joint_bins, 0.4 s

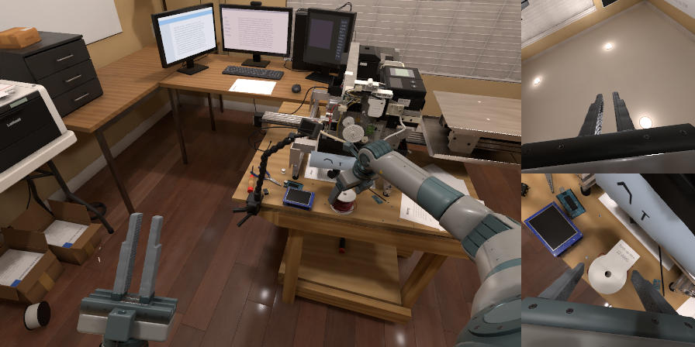R joints 23 56 -18 78 -129 71 6, 623 -650 56, 35 -11 -93, -11 -99 8, 100. L joints -2 7 -33 123 -6 20 1, 471 -27 408, 51 -45 73, 52 84 16, 21. Torso joints 750. Head -29 39. Camera 129 -44 746, 68 -37 -63, -48 -88 0

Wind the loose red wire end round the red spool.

126 135 131 139 132 134 134 200 128 128 128 128 128 128 128 41 128 128 128
